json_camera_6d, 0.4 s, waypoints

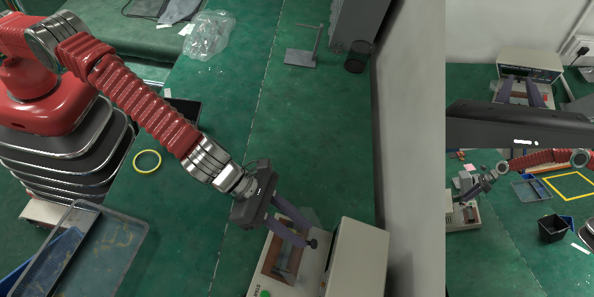R 171 183 685, 75 60 29, -39 75 -54, 34. Camera 827, 0 -59 -81
{"arm": {"position": [0.171, 0.183, 0.685], "rotation": [0.536, -0.287, -0.794, -0.394, 0.747, -0.536], "gripper": 0.034}}

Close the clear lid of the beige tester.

{"arm": {"position": [0.201, 0.208, 0.697], "rotation": [0.531, -0.300, -0.792, -0.386, 0.747, -0.542], "gripper": 0.034}}
